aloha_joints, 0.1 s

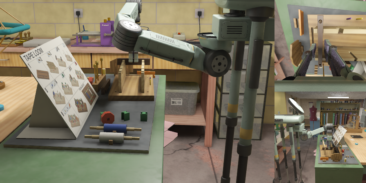R joints -21 106 70 110 69 102 82, 572 -258 993, 1 -1 -100, -7 100 -1, 25. Torso joints 618. Base. Camera 400 1306 1306, 9 -95 -29, -100 -10 0
[-0.372, 1.847, 1.220, 1.912, 1.199, 1.783, 1.438, 0.21, 0.618, 0.000, 0.000, 0.000]

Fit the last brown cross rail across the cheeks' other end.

[-0.370, 1.866, 1.200, 1.889, 1.179, 1.801, 1.438, 0.21, 0.618, 0.000, 0.000, 0.000]
